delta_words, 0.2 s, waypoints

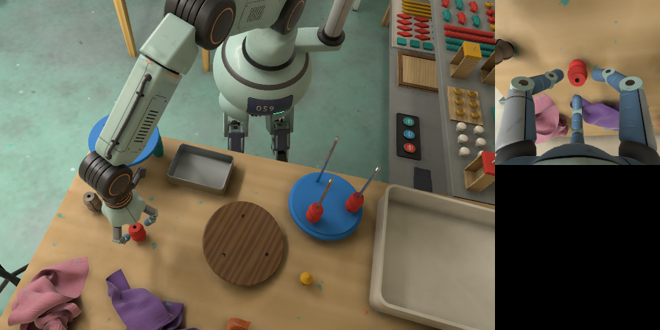R -234 874 353, 0 100 0, 67 0 -74, 50, tips 0 -33 147, 29 16 146, -29 16 146. Base. Camera 962, 5 85 52, 100 -6 0

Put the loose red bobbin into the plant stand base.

R down 24t500500500i500500500m500500500 B500500500
